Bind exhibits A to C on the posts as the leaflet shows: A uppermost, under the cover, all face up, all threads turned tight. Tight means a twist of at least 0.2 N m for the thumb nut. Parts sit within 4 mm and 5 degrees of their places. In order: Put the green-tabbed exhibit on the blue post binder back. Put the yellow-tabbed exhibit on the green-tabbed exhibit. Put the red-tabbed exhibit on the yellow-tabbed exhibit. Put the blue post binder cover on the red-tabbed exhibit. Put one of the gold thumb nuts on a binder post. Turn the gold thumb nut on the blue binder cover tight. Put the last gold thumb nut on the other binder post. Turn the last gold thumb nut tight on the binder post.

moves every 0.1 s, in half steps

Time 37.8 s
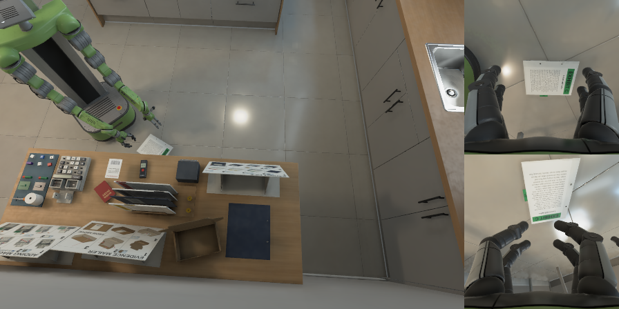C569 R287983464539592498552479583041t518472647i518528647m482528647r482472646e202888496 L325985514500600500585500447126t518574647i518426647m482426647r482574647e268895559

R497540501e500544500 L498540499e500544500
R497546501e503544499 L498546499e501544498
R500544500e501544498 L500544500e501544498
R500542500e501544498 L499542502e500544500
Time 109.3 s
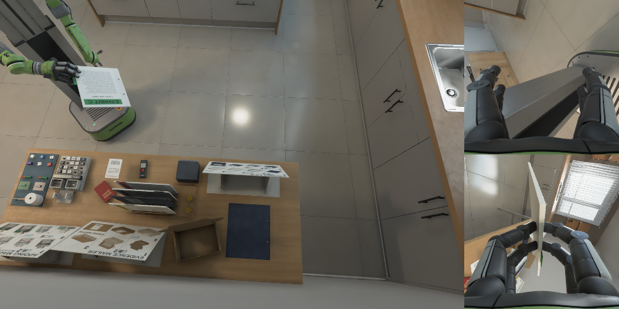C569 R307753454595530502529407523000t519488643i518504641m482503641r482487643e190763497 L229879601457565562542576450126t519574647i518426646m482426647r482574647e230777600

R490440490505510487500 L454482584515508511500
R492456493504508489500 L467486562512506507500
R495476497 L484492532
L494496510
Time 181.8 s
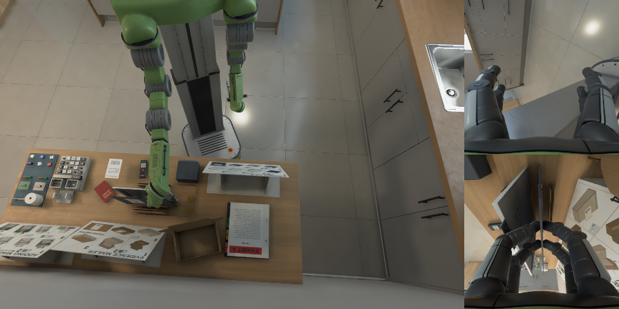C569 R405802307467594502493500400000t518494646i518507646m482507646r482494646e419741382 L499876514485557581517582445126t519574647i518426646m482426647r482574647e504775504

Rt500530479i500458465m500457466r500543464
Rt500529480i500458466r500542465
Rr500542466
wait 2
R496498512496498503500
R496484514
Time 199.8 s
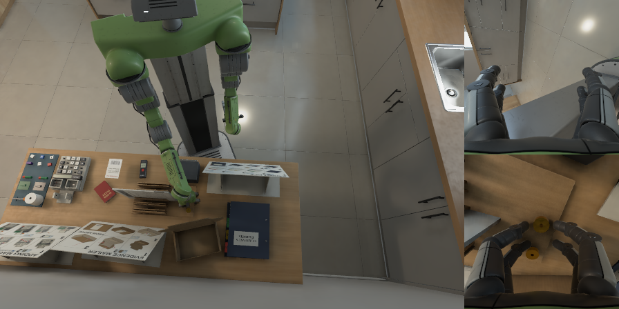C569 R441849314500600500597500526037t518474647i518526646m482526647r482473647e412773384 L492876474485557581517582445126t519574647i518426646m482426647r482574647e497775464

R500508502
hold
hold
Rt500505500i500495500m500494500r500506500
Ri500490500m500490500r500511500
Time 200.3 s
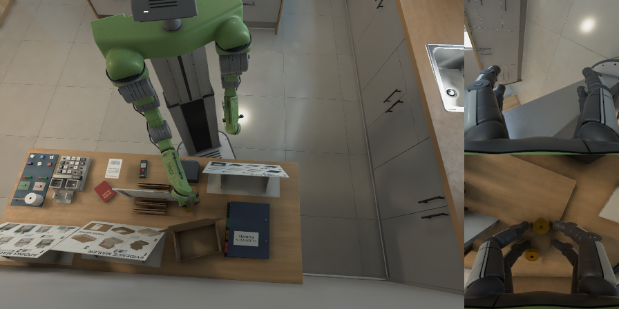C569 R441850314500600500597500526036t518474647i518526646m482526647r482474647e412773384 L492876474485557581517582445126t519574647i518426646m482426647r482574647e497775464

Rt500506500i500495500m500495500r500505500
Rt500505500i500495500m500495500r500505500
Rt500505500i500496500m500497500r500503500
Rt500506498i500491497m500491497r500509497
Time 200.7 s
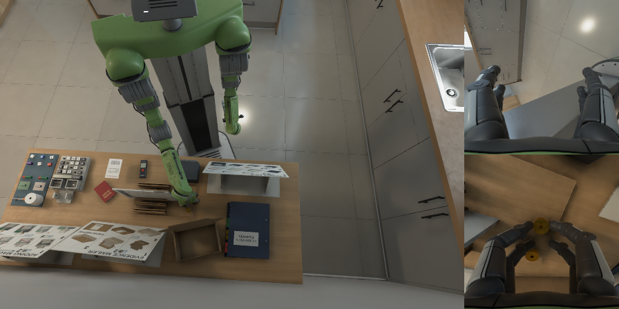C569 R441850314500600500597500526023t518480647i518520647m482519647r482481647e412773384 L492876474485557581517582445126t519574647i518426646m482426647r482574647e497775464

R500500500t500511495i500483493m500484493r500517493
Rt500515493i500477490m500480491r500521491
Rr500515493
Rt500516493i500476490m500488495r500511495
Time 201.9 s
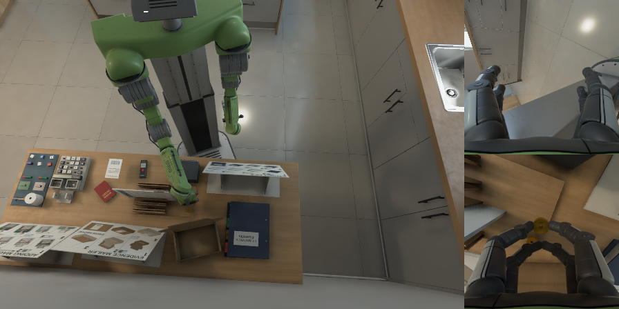C569 R443837313500600499597500526020t518482646i518517646m482506643r482494643e412771384 L492876474485557581517582445126t519574647i518426646m482426647r482574647e497775464

R552418487500496502500
R556426486497480506500t500512496r500506497
R548436488493460509500i500483494m500495498
R533450492488438513500t500511496r500505498
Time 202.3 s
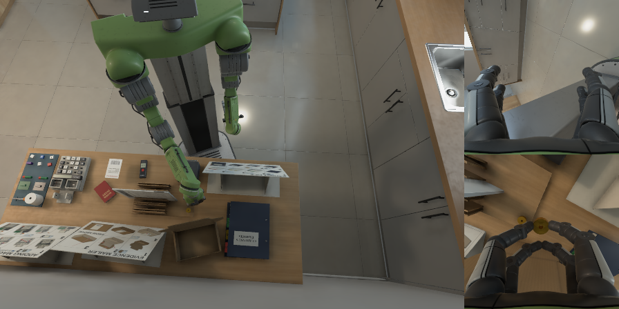C569 R452824311497600496592504539020t518482646i518517646m482506643r482494643e416766380 L492876474485557581517582445126t519574647i518426646m482426647r482574647e497775464

R519460496488424516500i500484494m500496498
R509462495488418516500t500510496i500485494r500504498
R503458490490418517500i500486495m500497499r500503499
R490450484493418521500t500509497m500498499
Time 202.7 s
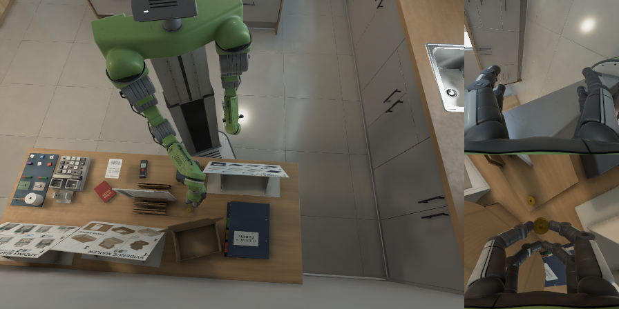C569 R455815309491598484555519582020t518481646i518517646m482506643r482494643e418767381 L492876474485557581517582445126t519574647i518426646m482426647r482574647e497775464

R473442476494420527500
R451428471493426537500r500503499
R435416471493434548500i500487495r500502499
R430406468495440550500
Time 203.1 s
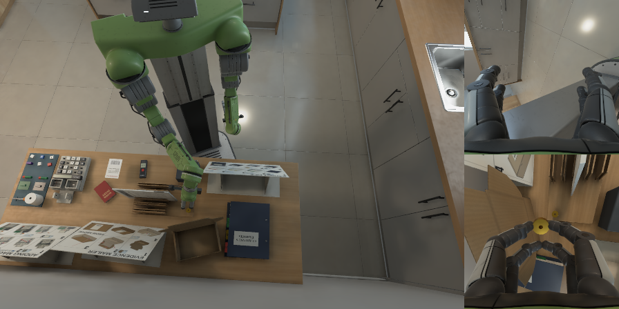C569 R444798302475592470492529595020t518481647i518517646m482507643r482494643e418766381 L492876474485557581517582445126t519574647i518426646m482426647r482574647e496775464

R432400464497440548500t500509497m500498499
R438398455501434538500
R447402446506430529500
R459420448507440521500
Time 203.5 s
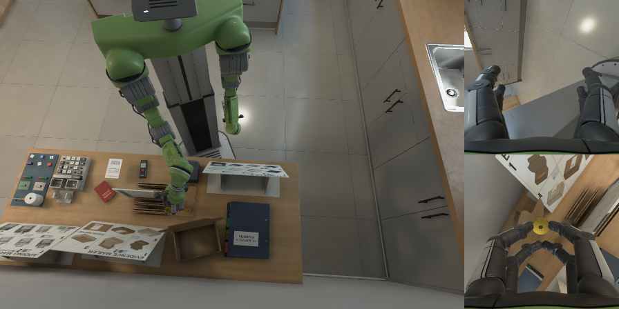C569 R431777292471586458443520580020t518481647i518517646m482507643r482493643e418764377 L492876474485557581517582445126t519574647i518426646m482426647r482574647e496775464

R471442460504454513500
R485470478501474506500
R495488493500490502500
hold
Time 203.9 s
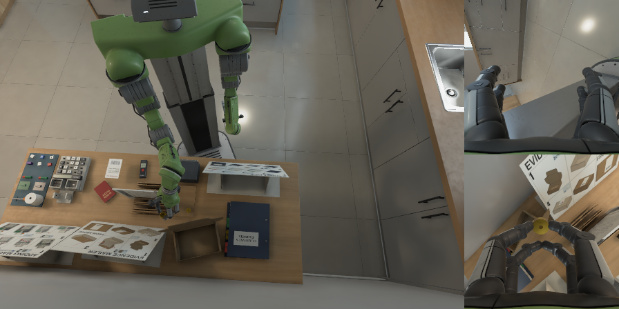C569 R429772287475586455430516570020t518481647i518517646m482507643r482493643e418762373 L492876474485557581517582445126t519574647i518426646m482426647r482574647e496775464

hold
hold
hold
B500501500
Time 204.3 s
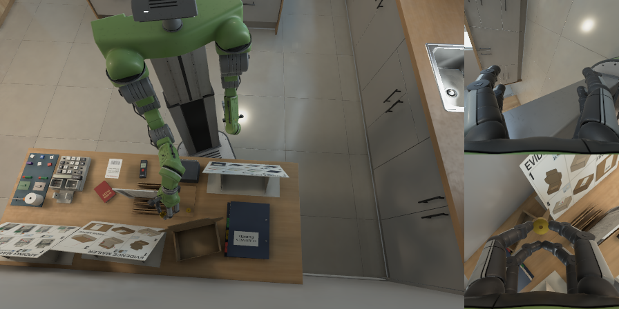C569 R429772287475585455430516570020t518481647i518517646m482507643r482493643e418763373 L492876474485557581517582445126t519574647i518426646m482426647r482574647e497775464

B501504500
B501508500
B501513501
B501518501
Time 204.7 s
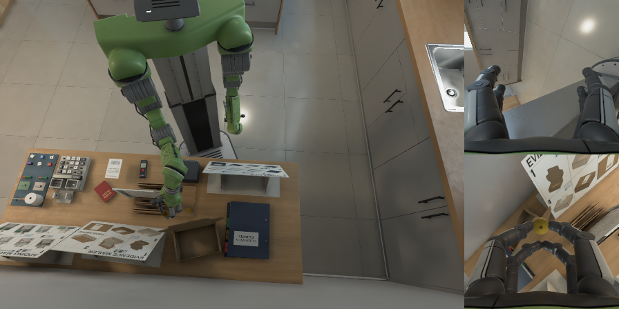C569 R432772288475586455430516570020t518481647i518517646m482507643r482493643e421763373 L495876475485557581517582445126t519574647i518426646m482426647r482574647e499775465

B502523501
B502527502
B503531502
B503536502
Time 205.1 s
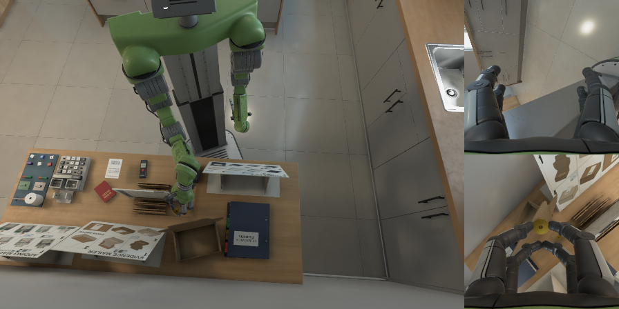C569 R445772291475585455430516569020t518481647i518517646m482507643r482493643e432763376 L507876479485557581517582445126t519574647i518426646m482426647r482574647e510775468

B503540502
B503543502
B504546503
B504550503
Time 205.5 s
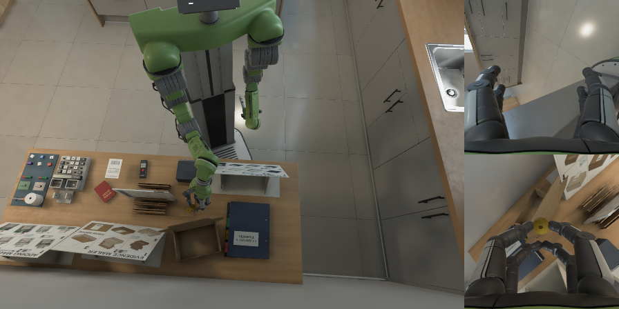C569 R464772296475585454429516569020t518481647i518517646m482507643r482493643e450763381 L524876484484557580518582445126t519574647i518426646m482426647r482574647e527775473

B504554503
B505557503
B505559503
B505561503
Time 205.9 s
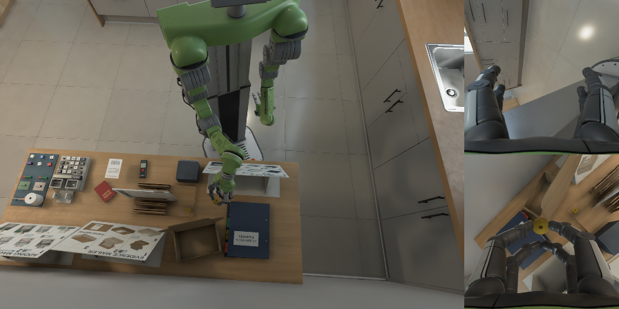C569 R485772302476585454429516568020t518481647i518517646m482507643r482493643e473763387 L544876490483557580518582445126t519574647i518426646m482426647r482574647e549775480

B505563504
B505566504
B505567504
B505568504
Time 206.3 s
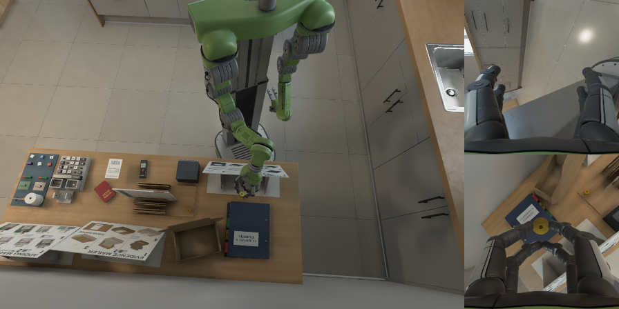C569 R517772310476585454428516567020t518481647i518517646m482507643r482493643e500763394 L573876499482557580519582446126t519574647i518426646m482426647r482574647e575775488

B506569504
B506570504
B506571504
B505571504
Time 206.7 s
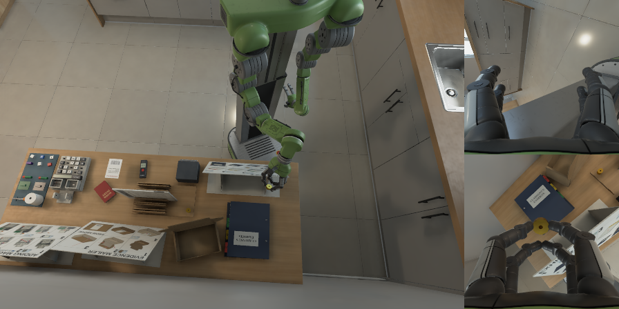C569 R547772319477585454427516567020t518481647i518517646m482507643r482493643e529763402 L601876508481557580519582446126t519574647i518426646m482426647r482574647e603775497

B506570503
B506569504
B506569504
B505568504
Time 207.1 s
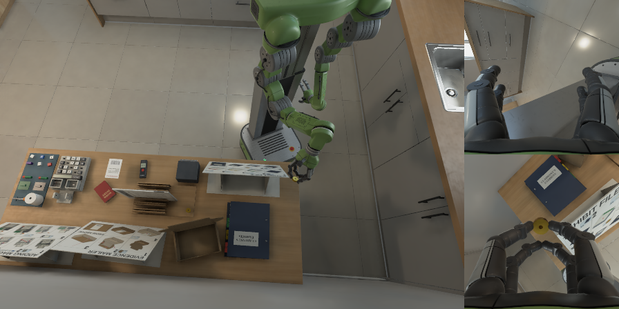C569 R576772327477585453426516566020t518481647i518517646m482507643r482493643e557763411 L629876518480557580520582446126t519574647i518426646m482426647r482574647e631775506

B505566503
B505564504
B505562504
B505559503
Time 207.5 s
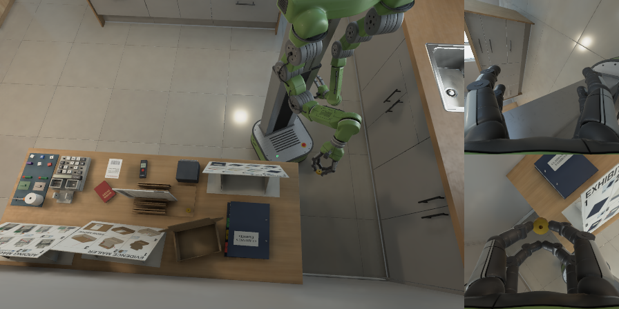C569 R604772336478585453426516565020t518481647i518517646m482507643r482493643e584763419 L654876526479557579520582446126t519574647i518426646m482426647r482574647e656775515

B504556503
B504554503
B504551503
B504548502
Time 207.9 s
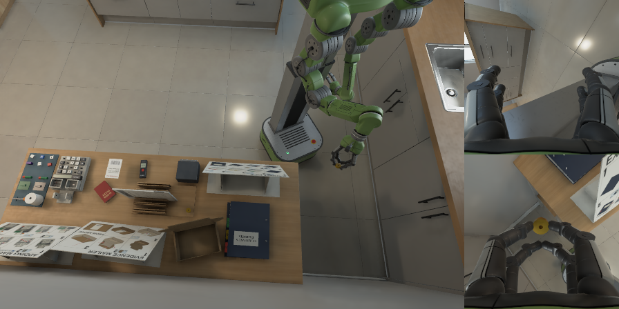C569 R623772342478585453425516564020t518481647i518517646m482507643r482493643e606763426 L672876533479557579521582446126t519574647i518426646m482426647r482574647e677775523

B504544502
B503540502
B503536502
B503532502
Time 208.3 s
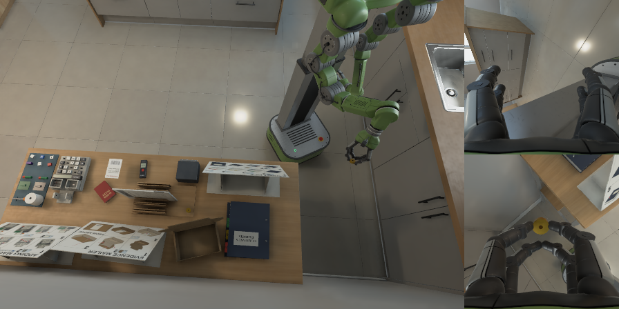C569 R642772348478585453425516564020t518481647i518517646m482507643r482493643e623763432 L690876540478557579521582447126t519574647i518426646m482426647r482574647e694775529

B502528502
B502523502
B502519501
B501514501
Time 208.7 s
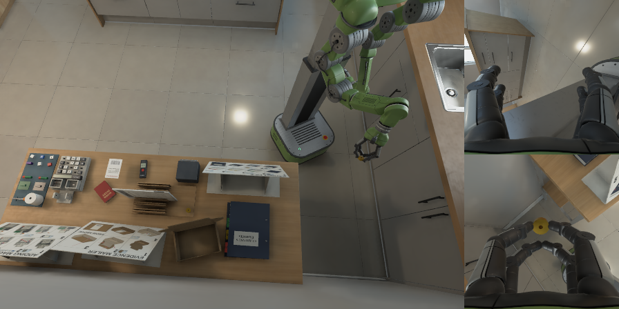C569 R652771352478585453424516564020t518481647i518517646m482507643r482493643e633763435 L698876543478557579521582447126t519574647i518426646m482426647r482574647e703775533

B500510500
hold
B502502499
B505501497
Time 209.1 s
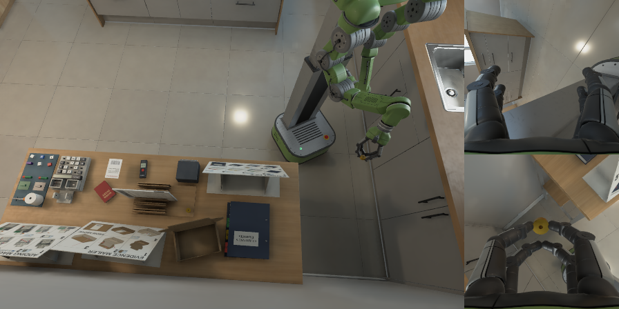C569 R653771352478585453425516564020t518481647i518517646m482507643r482493643e635763436 L700876543478557579521582447126t519574647i518426646m482426647r482574647e706775534

B509501493
B514502490
B520504486
B525505483
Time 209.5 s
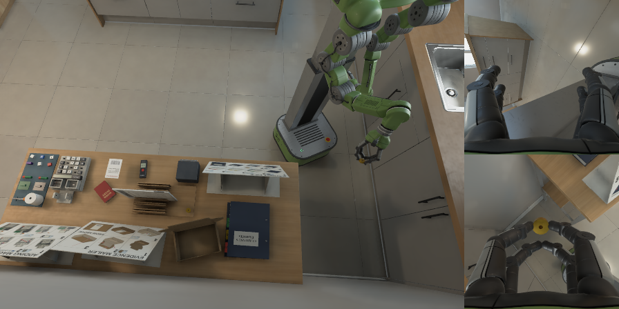C569 R652771348477585453426517566020t518481647i518517646m482507643r482493643e637763432 L704876538481557580520582446126t519574647i518426646m482426647r482574647e710775528

B529505479
B533506476
B537506473
B541507470
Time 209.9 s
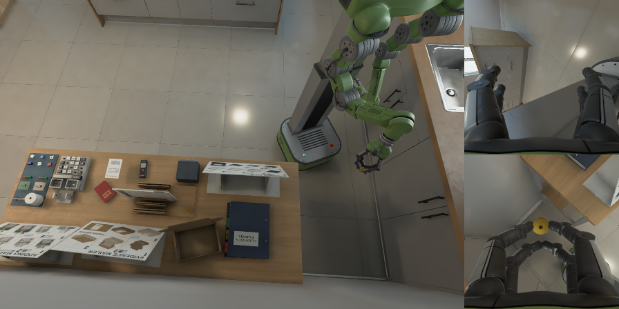C569 R650771337474585455431516570020t518481647i518517646m482507643r482493643e640763422 L715876523486557581516582445126t519574647i518426646m482426647r482574647e719775513

B545507467
B549508464
B553508462
B556509460
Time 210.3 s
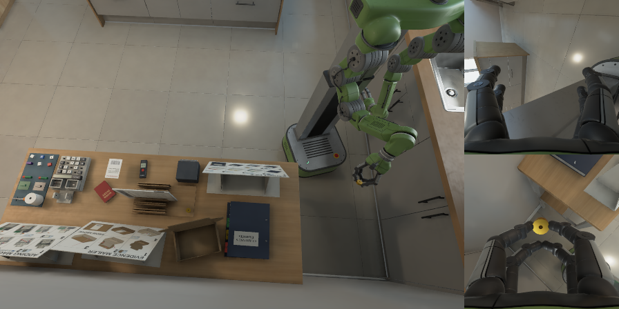C569 R644771322470585458439516577020t518481647i518517646m482507643r482493643e644763407 L728876500494557582511582443126t519574647i518426646m482426647r482574647e732775489

B558510458
B560510456
B563510455
B565510454
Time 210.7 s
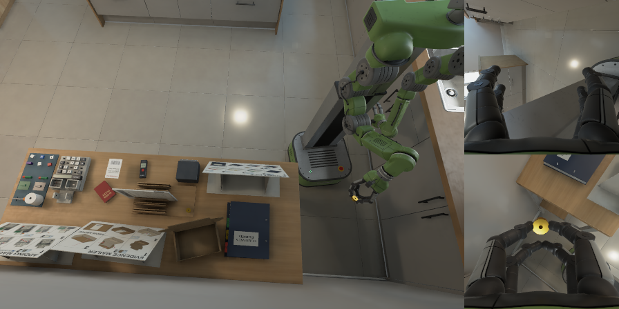C569 R636771303464585462449516584020t518481647i518517646m482507643r482493643e646763388 L742876470505557582503582443126t519574647i518426646m482426647r482574647e744775458

B566510452
B567510451
B568510451
B569510451
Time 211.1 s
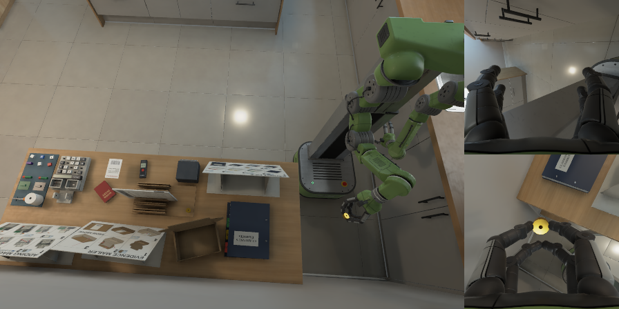C569 R624772284459585467461516591020t518481647i518517646m482507643r482493643e646763367 L752876434516557580495582443126t519574647i518426646m482426647r482574647e752775423

B569510451
B568510451
B567510451
B566510452
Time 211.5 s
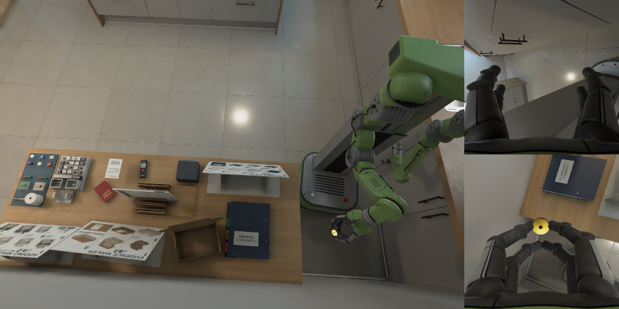C569 R609772267455585474475516595020t518481647i518517646m482507643r482493643e642763346 L757876397527557577487582444126t519574647i518426646m482426647r482574647e756775385

B565510453
B563510454
B561509456
B559509458
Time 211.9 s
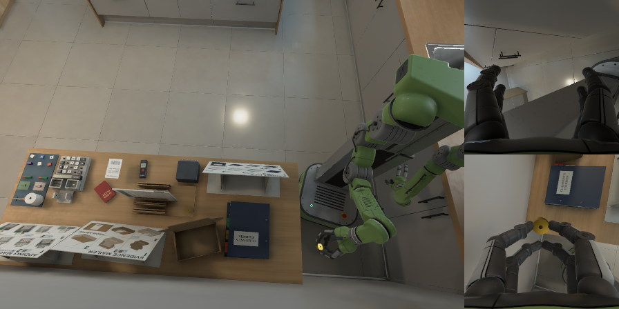C569 R592772252452585480488516598020t518481647i518517646m482507643r482493643e636763327 L757876361538557573480582446126t519574647i518426646m482426647r482574647e754775350

B556509460
B553509461
B549508464
B546508467
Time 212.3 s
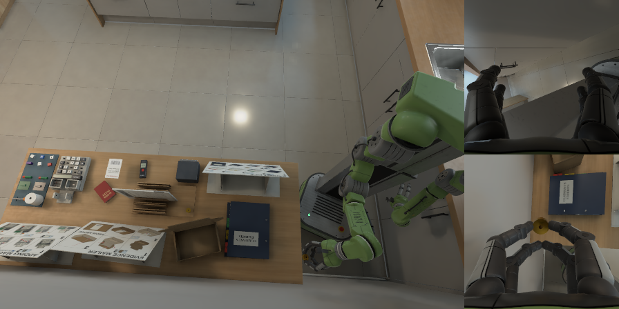C569 R577772242450585486499516599020t518481647i518517646m482507643r482493643e629763311 L753876332546557568474582449126t519574647i518426646m482426647r482574647e749775321

B542507470
B538506472
B534506475
B530505479
